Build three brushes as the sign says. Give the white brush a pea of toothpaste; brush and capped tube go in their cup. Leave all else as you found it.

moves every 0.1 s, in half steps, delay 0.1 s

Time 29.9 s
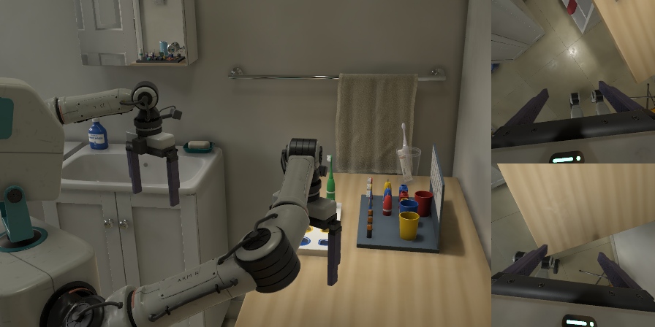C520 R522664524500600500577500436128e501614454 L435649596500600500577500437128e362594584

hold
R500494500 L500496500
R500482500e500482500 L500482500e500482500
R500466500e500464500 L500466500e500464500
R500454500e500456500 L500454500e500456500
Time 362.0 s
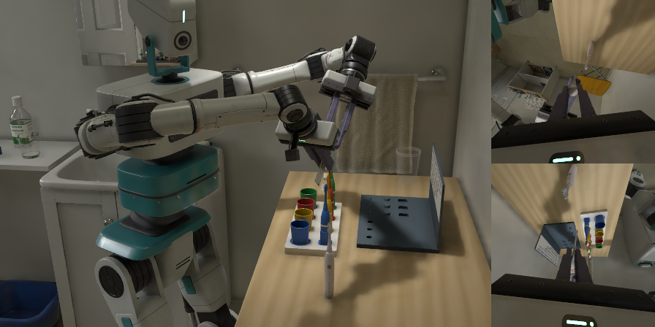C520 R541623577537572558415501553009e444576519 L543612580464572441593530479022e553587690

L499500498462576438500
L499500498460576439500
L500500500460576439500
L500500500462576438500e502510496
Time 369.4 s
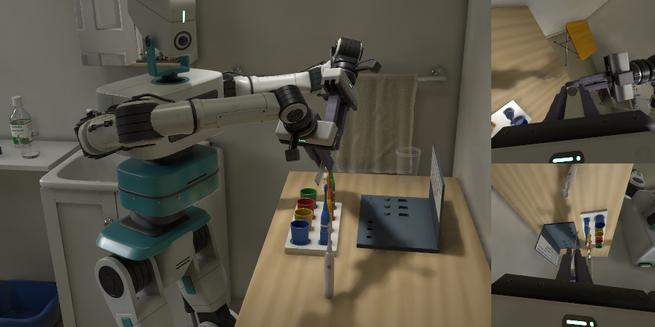C520 R541623577537572558415501553010e444576519 L544612580477570433455431443031e554597692

L503500500497482500500
hold
hold
hold
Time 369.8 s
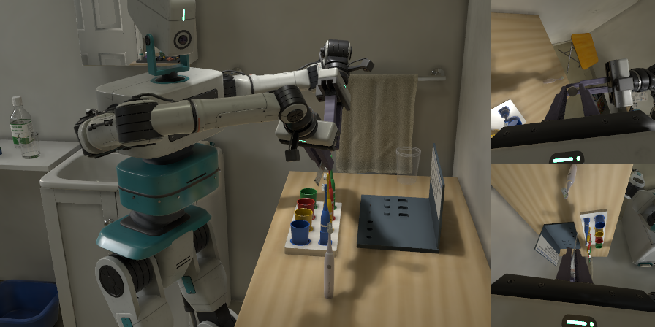C520 R541623577537572558415501553010e444576519 L544612580485569429462430440031e553596696

L500500500500500500481
hold
hold
hold
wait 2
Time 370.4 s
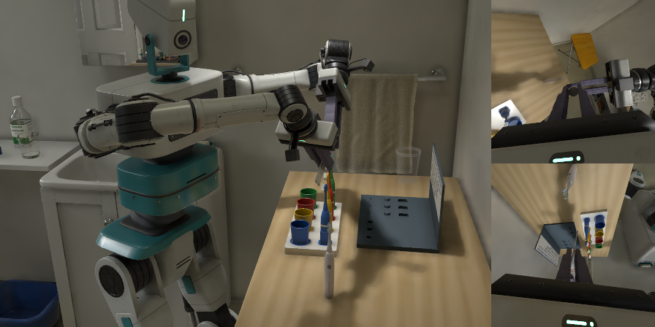C520 R541623577537572558415501553009e444576519 L544612580485569429462430440023e553596696

hold
hold
R500500500500500500537
hold
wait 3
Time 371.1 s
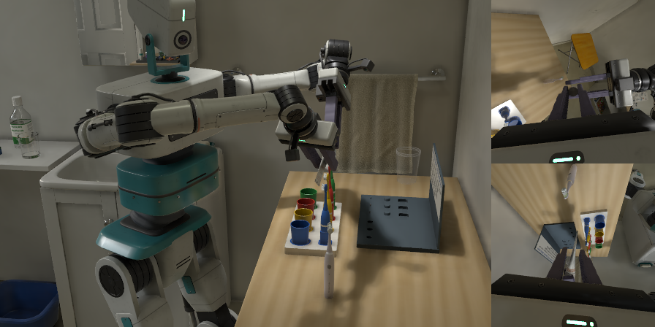C520 R541623577537572558415501553042e444576519 L544612580485569429462430440022e553596696

hold
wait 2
R494486490
R482468476 L503502503503500500500
R456446456500504500500 L515506524507496502500
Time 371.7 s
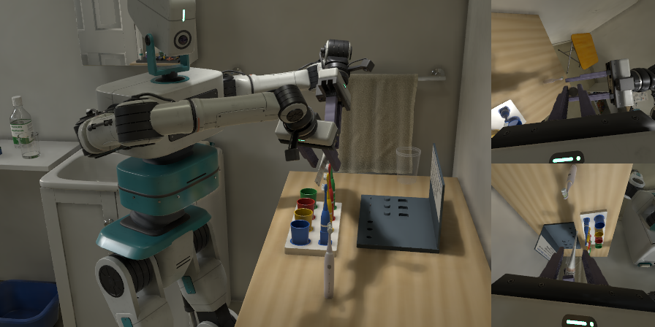C520 R541622576537573558415501553046e443576519 L544612580485569429462430440022e553596696

R432438445500506500500 L530510550510490502500
R402454458498508501500 L543514577515486503500
R383482475498510501500 L552520590520484504500
R385496483500510500500 L557520593520482504500
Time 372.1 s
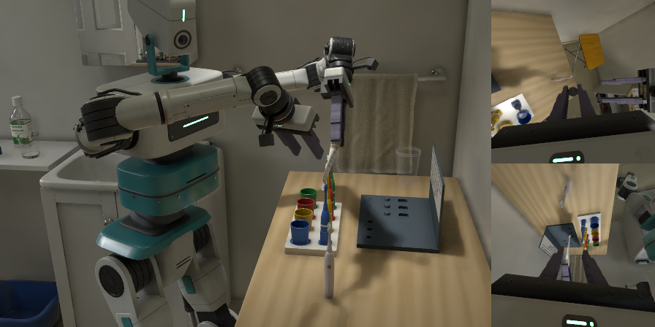C520 R526611566540573556418501557046e427572513 L551614590488574434467434432022e552596702

R393502487501510502500e387512489 L556520595520482504500e481492548
R397502488500510503500 L557520596521482503500e481494543
R399500490500510503500 L557520596521480503500e482494537
R399502490501510502500 L556520595521480503500
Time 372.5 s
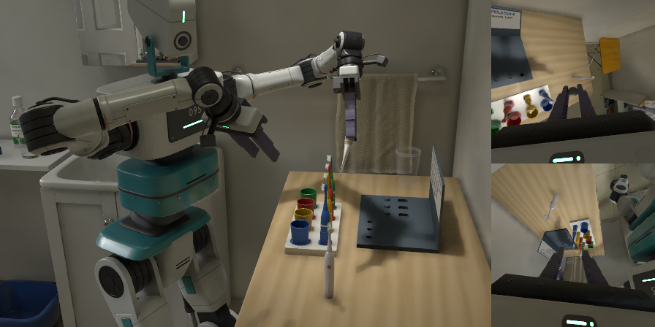C520 R502610563545572552423502564046e400575510 L563619611494583444479444419022e548596713

R400504489501510502500 L556520595520480501500
R416502491500508503500 L556520595518480500500
R434500494500506503500 L557520596518480500500
R456500495500504503500 L560520596518480500500
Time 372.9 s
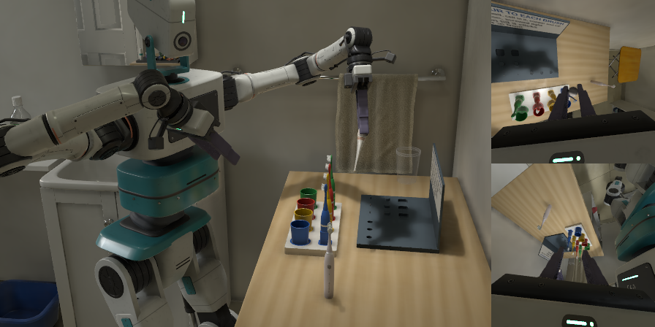C520 R481610561549572549428502570046e379586512 L575623632500590456493457410022e543596721

R473502497 L557520596518480500500
L556520595518478500500
R497500500500500500500 L557520596517478498500
L557518596517478496500
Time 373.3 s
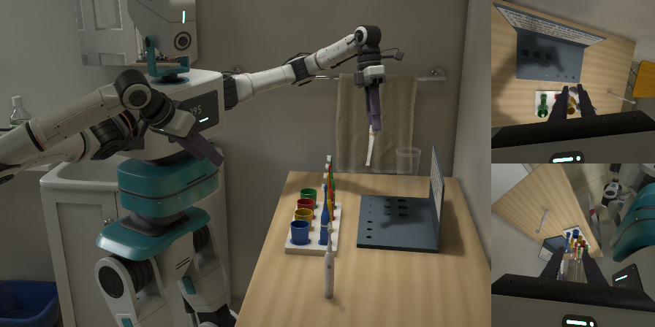C520 R474610560550573548430501571046e373590514 L588627654506595469508469405022e540597726

L557518596517478496500
L556518595517478496500e492496509
L556518595516478494500e492492509
L558516595516478494500e494498505
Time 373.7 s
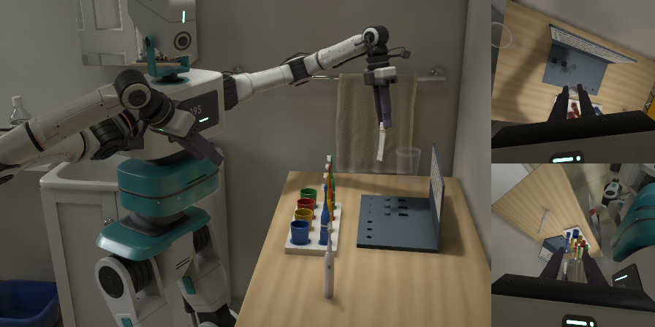C520 R474610560550572548430501571046e373590514 L601632676512598483524481405022e538597728

L557516596516478494500
L556516595515480493500
L557516593515480493500
L558516595516478491500
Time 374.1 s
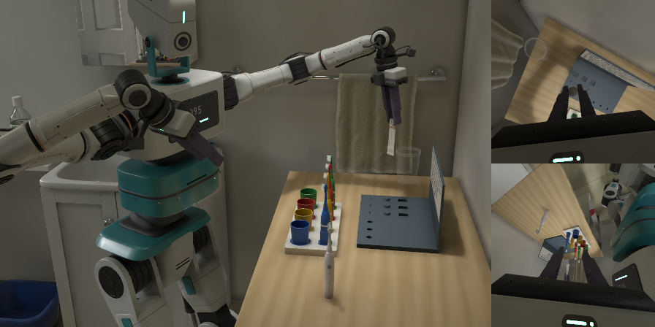C520 R474610560550572548430501571046e373590514 L613635697517598497539490408022e538597729

L558516595515478490500
L558514595515478490500
L556514592514480488500
L551512580514482488500
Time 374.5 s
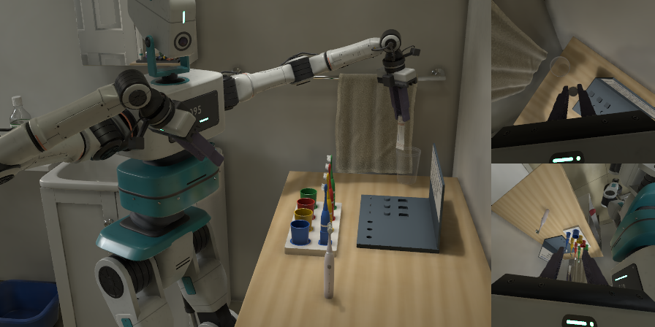C520 R474610560550572548430501571046e373590514 L625639719522597511553497415022e540596725

L542510564511486491500
L528506542508490493500
L517502522
L509500508503498497500
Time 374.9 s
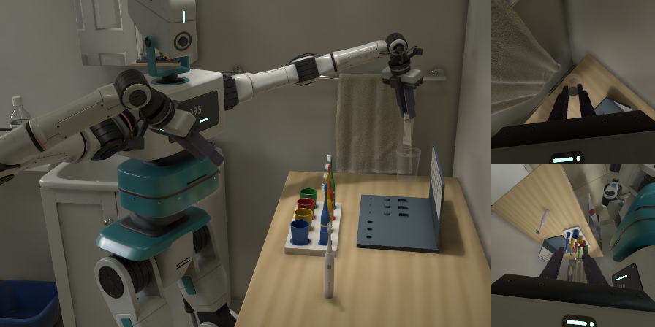C520 R474610560550572548430501571046e373590514 L634641734526594520562500422022e544596721

L504500502
hold
hold
hold
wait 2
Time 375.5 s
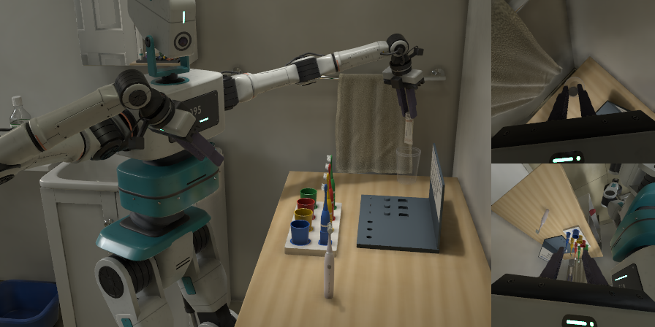C520 R474610560550572548430501571046e373590514 L635641735526594522563500422022e544595720

L499524498497502497500
L495546497496504495500
L494558500497504497500
L499562498
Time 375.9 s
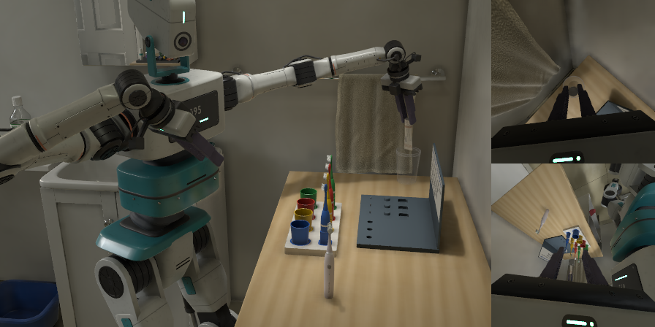C520 R474610560550572548430501571046e373590514 L635648735529594520562498421022e542598724

L500564497
L500564500
L498564501
L500562500
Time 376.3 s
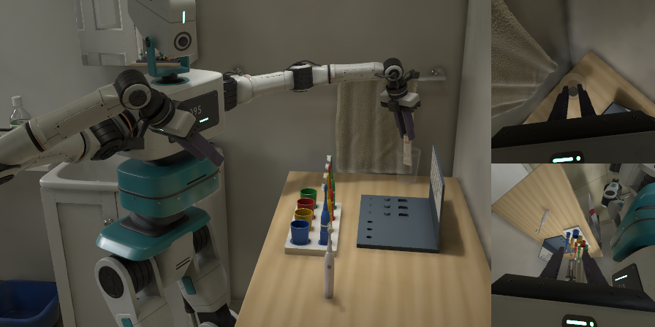C520 R474610560550572548430501571046e373590514 L634663734529594520561498421022e540602726

L500556500
L500548500
L500528500
hold
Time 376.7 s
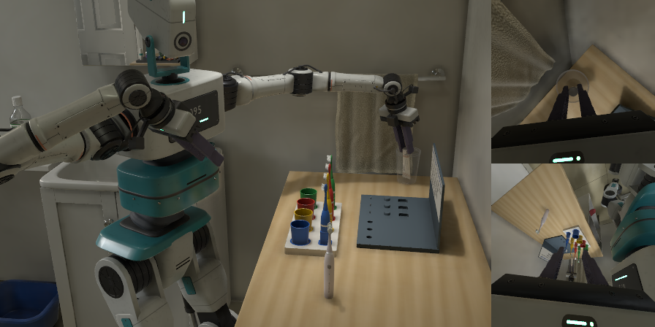C520 R474610560550572548430501571046e373590514 L634674735529594520561498421022e540605726

hold
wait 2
L500502500
L499506498
L499510498
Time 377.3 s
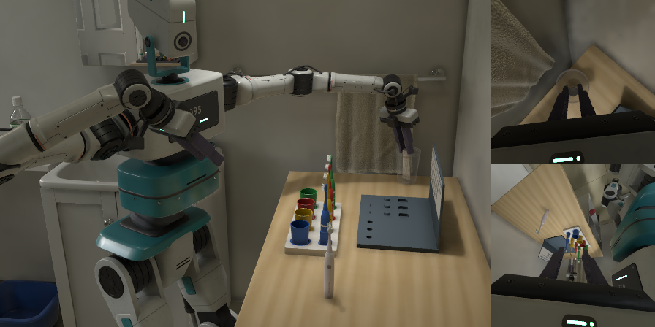C520 R474610560550572548430501571046e373590514 L634675735529594520561498421022e540606726

L500510500
L500508500
L500500500
hold
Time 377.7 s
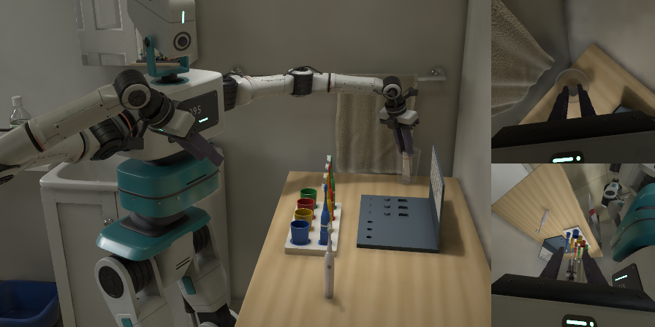C520 R474610560550572548430501571046e373590514 L634676734529594520561497421022e540606726

hold
hold
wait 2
L500500500500500500510
L500500500500500500507
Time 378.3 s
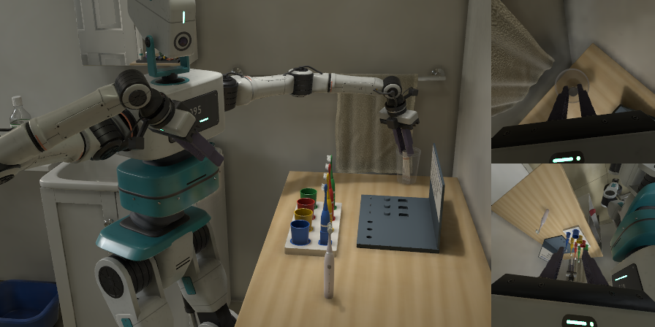C520 R474610560550572548430501571046e373590514 L634676734529594520561498421022e540606726

hold
hold
hold
hold
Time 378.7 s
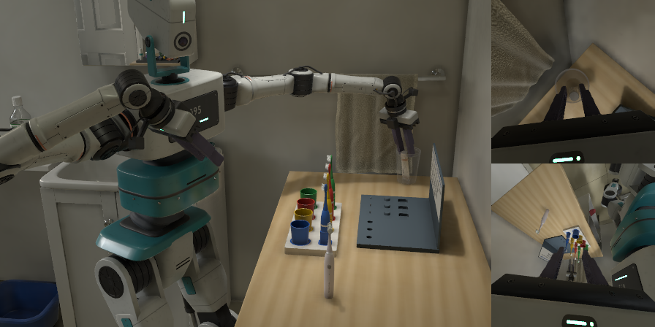C520 R474610560550572548430501571046e373590514 L634676734529594520561498421030e540606726

hold
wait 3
L495482497
L489466494
L489462494
